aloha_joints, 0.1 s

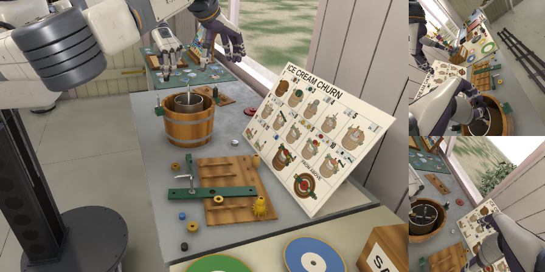R joints 106 48 -89 95 95 -66 12, 600 -170 1113, 0 0 -100, 80 60 0, 96, tips 15 -12 123, 21 106 124, 4 106 125, -13 107 122, -28 104 102. L joints 104 35 -95 114 93 -52 13, 464 -7 1036, 1 0 -100, -38 93 0, 10, tips 15 -34 124, 24 -59 125, 6 -58 125, -10 -42 56, -22 -42 51. Torso joints 668. Base. Camera 431 -895 1341, 15 83 -53, 98 -18 0
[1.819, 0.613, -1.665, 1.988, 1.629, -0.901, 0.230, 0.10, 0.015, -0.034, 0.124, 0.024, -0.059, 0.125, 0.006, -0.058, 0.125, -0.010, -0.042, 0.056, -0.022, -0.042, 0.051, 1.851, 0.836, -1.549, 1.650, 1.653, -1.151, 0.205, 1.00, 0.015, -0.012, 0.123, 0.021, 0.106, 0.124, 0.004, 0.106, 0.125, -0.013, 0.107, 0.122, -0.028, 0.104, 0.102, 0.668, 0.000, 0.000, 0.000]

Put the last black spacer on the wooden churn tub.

[1.799, 0.608, -1.706, 2.091, 1.510, -0.861, 0.371, 0.00, 0.016, -0.044, 0.121, 0.023, -0.055, 0.124, 0.006, -0.053, 0.123, -0.010, -0.042, 0.056, -0.022, -0.041, 0.051, 1.850, 0.835, -1.550, 1.648, 1.652, -1.151, 0.205, 1.00, 0.015, -0.012, 0.123, 0.021, 0.106, 0.124, 0.004, 0.106, 0.125, -0.013, 0.107, 0.122, -0.028, 0.104, 0.102, 0.668, 0.000, 0.000, 0.000]
